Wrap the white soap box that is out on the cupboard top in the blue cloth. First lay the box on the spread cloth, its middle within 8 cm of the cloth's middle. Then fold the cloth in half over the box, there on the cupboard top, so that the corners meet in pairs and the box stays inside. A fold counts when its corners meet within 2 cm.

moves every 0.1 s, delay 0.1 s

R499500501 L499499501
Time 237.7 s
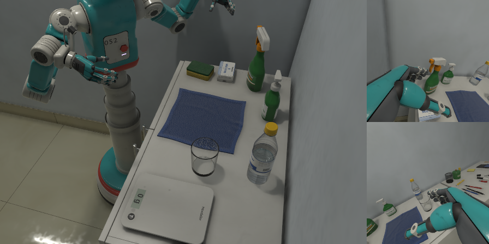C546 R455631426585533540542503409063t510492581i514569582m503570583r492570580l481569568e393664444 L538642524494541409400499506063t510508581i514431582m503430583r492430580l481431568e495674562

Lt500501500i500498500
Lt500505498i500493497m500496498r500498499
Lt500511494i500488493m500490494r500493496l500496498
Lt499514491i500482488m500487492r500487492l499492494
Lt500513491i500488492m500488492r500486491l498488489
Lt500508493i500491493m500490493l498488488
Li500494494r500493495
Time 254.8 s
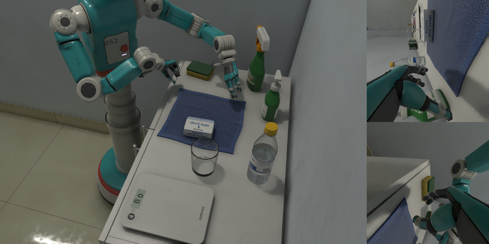C546 R496687485556581482531499595030t510511582i515551583m504550582r493527544l486526539e427678460 L549687469553581473532511594063t510510581i515429581m503428582r492460573l484451570e516668542

Lr501502489
Lr500501496
R499500500 L499500500t500495501i500505501m500507500r500500497l500500496
R501505500 L501505499t500486501i500514501m500513501l500500497
R504510500 L503510499m500513500
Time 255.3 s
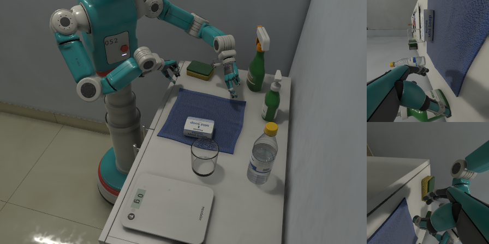C546 R496687485556581482531499595030t510511582i515551583m504550582r493527544l486526539e427678460 L549687468553581473532511594063t510507582i516432582m504431582r493474545l486474541e516668542

R506512499 L505512498t500489500i500510500m500512500
R505513499 L505513498t500497500i500501500m500502500
R504513499 L505512498t500493499i500503499m500505499r500500499
R504512499 L504512498t500496500i500503500m500504500r500500499
R503511499 L503510498r500499500
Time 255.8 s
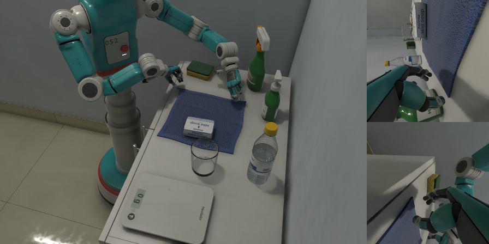C546 R500694484556581482531499595030t510511582i515551583m504550582r493527544l486526539e427679462 L552694467552581472532511594038t510493582i516445583m504445583r493474544l486474539e515670539

R503509499 L502509499t500495500i500503500r500500501
R502507500 L502507499t501486497i499507499m500506499r500500499l500500499
R502506500 L501506500t500501500i500501500m501500500r500501500l501500500
R501505500 L500505500t500504500m500499500
R500504500 L500503500r500500501l500500501
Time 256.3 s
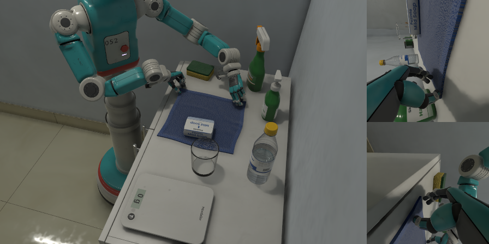C546 R502699483556581482531499595030t510511582i515551583m504550582r493527544l486526539e428680463 L555699466553581472532511594019t511481581i515452582m504452582r494474543l486474539e515671537

L499501500
L499501500t500502500
Ri501500500
hold
Rt500505500i501496500m500496500 Lt501496500i500505500m500505500
R499501498 L499501499
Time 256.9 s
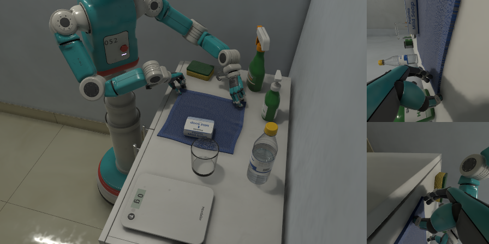C546 R502700484556581483531499595030t510511582i515551582m504550582r493527544l486526539e428680463 L555700466553580472532512594028t509488582i515450583m504449583r494474544l486474540e515672536

R498501497m500496500 L498501498t501495500
R498502496t501505500m500496500 L498501497t500496500i501506500m500505500
R498502496m500496500 L498501497t500496500m500505500
R498502496t501504500m500496500 L498501498t500496500i501505500
R498502496t500504500i501500500m500496500 L498501498t500496500i500506500m500505500
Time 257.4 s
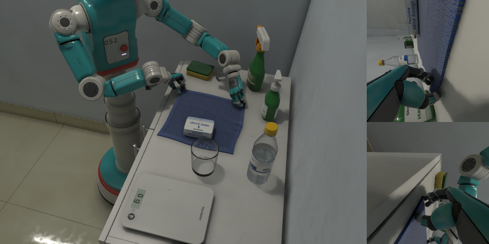C546 R502700483556581483531499595021t510517582i515551583m504544582r493527544l486526539e428680463 L554700465553580472532512594017t510483582i515456583m504456583r494474544l486474540e515672535

R498501496t500504500m500496500 L498501498t500496500m500505500
R498501496i501500500m500496500 L498502498t500496500i501505500
R498501497t501504500i501500500m500496500 L498502498t500496500
R498501497t501503499i501497500m500499500r500500499 L498502498i501501500m500501500
Rt501509497i500493500m500497498r500500498 Lt501493498i500504499m500504499r500500499l500500499
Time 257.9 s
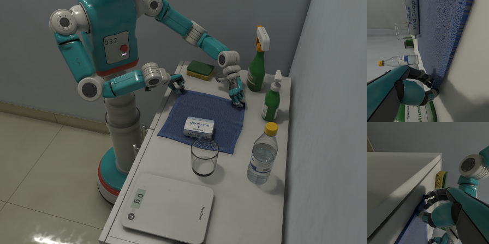C546 R501700481556581483531499595015t509522582i515556583m504539582r493527544l486526539e427680462 L554699463553580472532512594006t510478582i515462583m504462583r494474544l486474540e515672534

Rt502515494i500488499m499494497l500500498 Lt502486495i499507498m500508497r500500498l501500498
R498501499t502514494i500487499m499493497r500500498l501500498 Lt502482492i499509496m499509495
Rr500500498 Lr500500498
Rt500506497i500493499m500496498l501500498 Lt502483493r500500498l500500498
Rr500500498 Lm501507497
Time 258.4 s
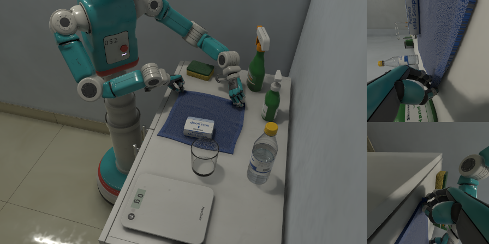C546 R501700480556581483531499595000t512536577i514548582m503533580r494527542l486526537e427680462 L554699463553580472532512594001t510476582i516464582m503466582r494474542l486474538e515672533

Rt500503499i500494499m500498499 Lr500500498
Rt500503499i501493499r500500498l500500498 Lr500500498l500500498
Rt500504499m500497500
Rr500500498 Lt501486495i498507498m499506497r500500498
Rt500504498l500501499 Lt501488495m499505497l500499499
Rt500505498i500492499m500497499r500501499 Lt500489496i498506498m499504498r500499499
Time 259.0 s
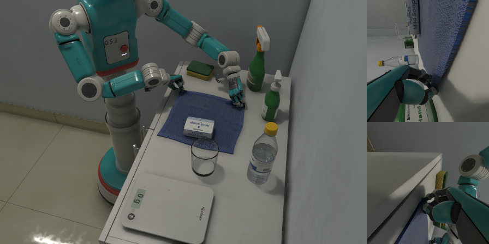C546 R501700480556581483531499595000t512538577i515548583m503530580r494526538l486526534e427680462 L554699463553580472532512594001t511476582i516464582m504466582r494474538l486474535e515672533

Ri500492498 Lt500491497i499505498
Rl500501500 Lt500493498i499504499m500502499l500499500
Rt500505497i500491498 Lt500494498i500503499r500499501l500500501
R499499499r499501499 L499501500
R498490496500501500500 L498492497t500495498m500501499
R496480492502501499500 L497481493500501499500r500500501l500500501
R493471486504501498500t499501500i500495499m500501501 L494471488500503497500t500492498i499504499m499502499
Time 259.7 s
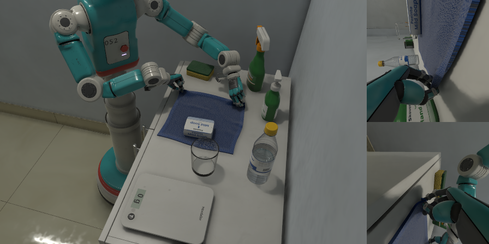C546 R501697479556581482532498595000t512538578i515547583m503528579r493528537l486528534e427679461 L554697462552580472532512594002t510477582i516465583m504466582r494472539l486473535e515672533

R491467481505501498500t499497502i500497499m501503502 L491467483501504496500t501488496i498505498m499505498
R490468476506501498500r500500501 L490468477500504495500t501484494i498508497m499507497r500500499l500500499
R491473474507501498500l500500501 L491473475500504496500t501485495i498507497m500506497
R493484483 L494483484500503498500t501488496i499506498m500504498r500500498
L497493495t500491497i498505498m500503498l500499499
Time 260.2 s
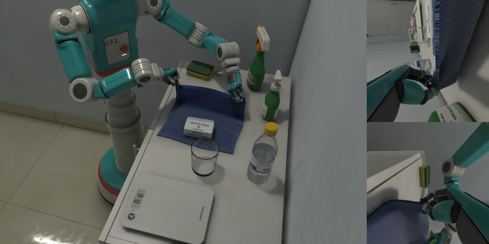C546 R497682468558581490533487593000t512536579i515546582m504529580r493528538l486528534e424675454 L550682451556577469539509592001t510477582i516464583m504466582r494473539l485473535e518668525

R499499501500500499500l500499501 Lt500493498i499504499m500503499
Rt498498501r500500501 Lt500494498m500502499r500500501l501500501
Ri500498500 Lt500495499i499503499
Lt500496499m500501499r500500502l501501502
Lr500500502l500501502
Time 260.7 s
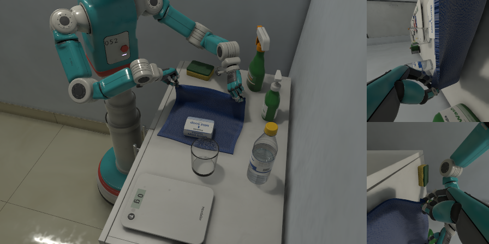C546 R497682467559580490533487593000t512535580i515546583m504529580r493528539l485527535e424674453 L550682450556577469539509591002t510477582i516464583m504466583r494473539l486473535e518668524

R498500500r500499501l501500501 Lt500497499r500500502
R497500499 Lm500501500r500501502l500500502
Li500502499l500500501
Ll500500501
Lr500500501
Rt498498501m500502501
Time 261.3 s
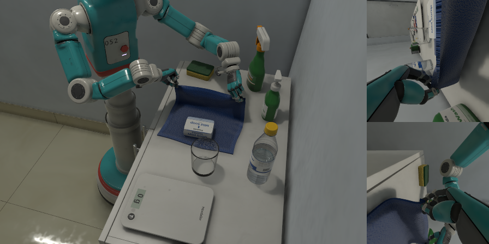C546 R497682467559580490533487593000t512535580i515546583m504529580r493527540l486527536e423674453 L550682450556577469539509591003t510478582i516464583m504465583r494474541l486474538e518668524

Rt498497501
R496496492501500500500r500500501 L496496493500501498500
R491490477504501499500t498497501i500499500m500502502l500500501 L492490478500503497500
R488489465506502498500t498497501 L488488467501504496500l500500501
R486493461507502497500m500502501 L486492463501505496500t499497500
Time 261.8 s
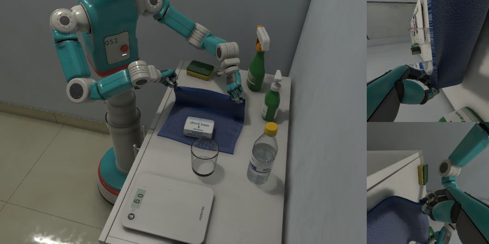C546 R495680463559580492534484593000t512534580i515546583m504530581r493527540l486527536e422673452 L549680446557576467541508591003t511477582i516464583m504465583r494473542l486474538e518667520

R486500461507501497500 L487500463500505495500
R487507463507501497500 L487507464500505495500
R488513466507501498500t498497501r500500501 L488513468500504496500
R489518470506501498500 L490517473500504496500t500497499i499503500m500502499
R490521475506501498500l500500501 L491520479500504496500
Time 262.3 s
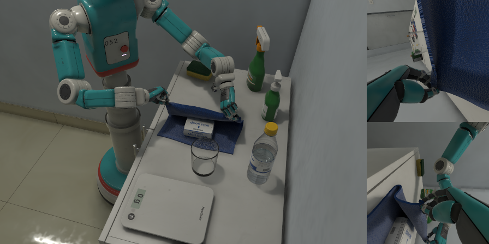C546 R489682443563577501535470589000t512533580i515546583m504530581r493527541l486527537e417671448 L542682427559572463549504587003t510477583i516464583m504465583r494473542l486474539e513665503

R492521481505502498500 L493521484500504497500
R494520487504501499500t499498501 L494519488500503497500t500496499
R496518492503501499500 L495517493
R497515495 L496514496500501498500
R497512497501500500500 L497511498
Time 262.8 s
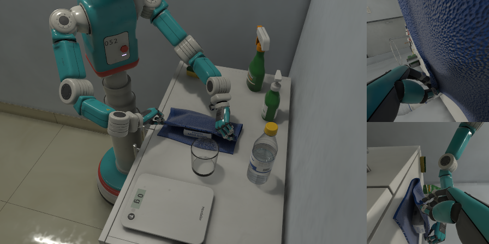C546 R485692433566575507535461585000t512533581i515546583m504530581r493527542l485526538e419671448 L540692417561568460554501584002t510478583i516465584m505466583r494473542l486474539e507664494

R498507499t498492501i500492500m501507502r500499502l501499501 L497507500
R498503501
Ri500493500r500500501l500500501
Rt499496501
Rt500496501i500501500m500503500
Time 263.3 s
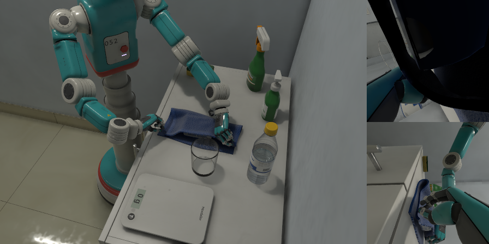C546 R485696431566575507535461585001t510526582i516538583m504536583r493526543l486526539e421670449 L539696416562568460555500584002t510478583i516465584m505466583r494473542l486474539e506663492

R499498502499500500500t500486500i500513500m500514500
R499497502497499501500
R500496502495499502500
R502495501494499502500t500495500
R504495501492498502500
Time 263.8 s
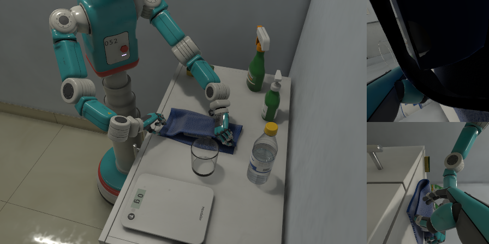C546 R485696431564576504535466587028t510512582i516550583m505550583r493527543l485526539e420670448 L539696416562568460555500584002t510478583i516465584m505466583r494473542l486474539e506663492

R506495502491498503500
R507497501490498503500
R508499501490497503500
R508502501490497503500
R507504501490498503500
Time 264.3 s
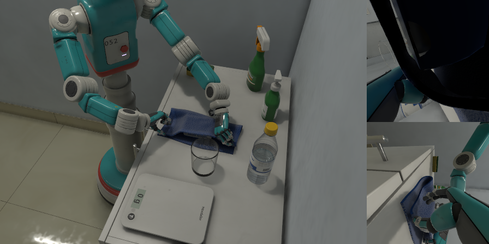C546 R489695431560580494532483593030t510511582i516550583m505551583r493527543l485526539e423667447 L539696416562568460555500584002t510478583i516465584m505466583r494473542l486474539e506663492

R504505502492499503500
R501505502
R499505502
R499503501
R498501501
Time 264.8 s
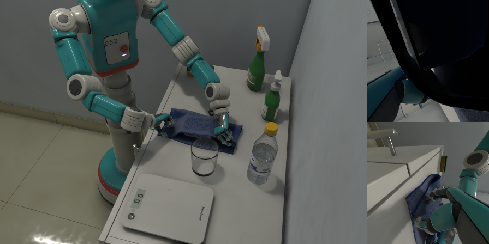C546 R491698430557581488531492595030t510511582i515551583m505551583r493527543l485526539e426666448 L539696416562568460555500584002t510478583i516465584m505466583r494473542l486474539e506663492

R498500502
hold
hold
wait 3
R498498503
hold
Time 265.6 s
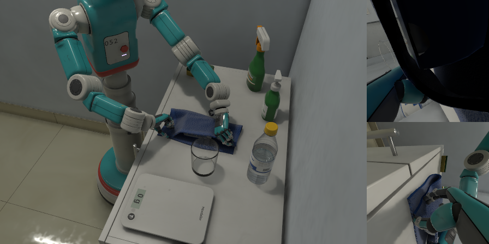C546 R491698430557581488531492595030t510511582i515551583m505551583r493527543l485526539e426666448 L539696416562568460555500584002t510478583i516465584m505466583r494473542l486474539e506663492

Ri501501500
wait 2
R498499501499500500500t500498500i500503500m500502500
R498500500498500500500
R498500500498500500500i500503500
R498501501
hold
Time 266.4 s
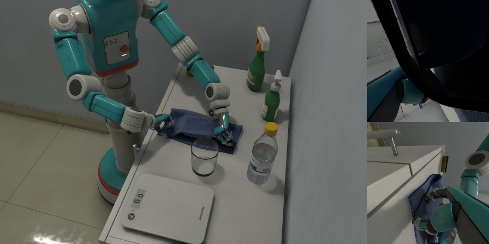C546 R491698430557581486531494595034t510509582i516553583m505553583r493527543l485526539e426666448 L539696416562568460555500584002t510478583i516465584m505466583r494473542l486474539e506663492

hold
hold
Ri501501500
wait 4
Ri501500500
hold
hold
R499499503t500505500i500495500m500495500
R499499504
R499500504t500505500i500495500m500495500
R499500504t500505500i500496500m500494500
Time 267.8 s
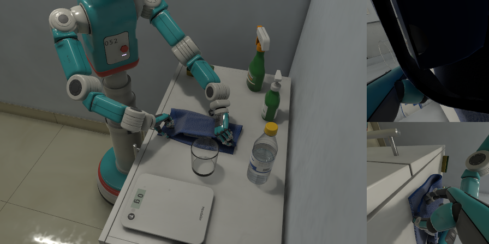C546 R491699431557581486531494595028t510512582i515550583m505550583r493527543l485526539e426667448 L539696416562568460555500584002t510478583i516465584m505466583r494473542l486474539e506663492

R499499505t500505500i500496500m500494500
R499499504t500505500i500496500m500494500
R499500504t500505500i501496501m500494500
R499500505t500505500m500494500
R499500505t500505500i501496500
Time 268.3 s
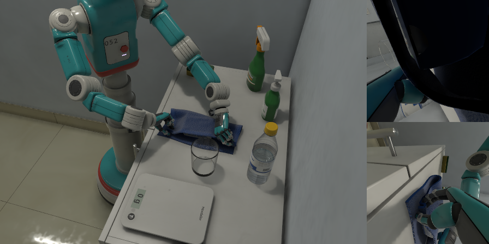C546 R492699432557581486531494595015t510518582i515545583m505542583r493527543l485526539e425667448 L539696416562568460555500584002t510478583i516465584m505466583r494473542l486474539e506663492

R499500504t500505500i500494500
R499500504t500505498i500497499m499497498
R499500504t501512496i499494498m499493497r500500499l501500499
R499500503t502518492i499491496m499489495r500500498l501500498
Rt502518492
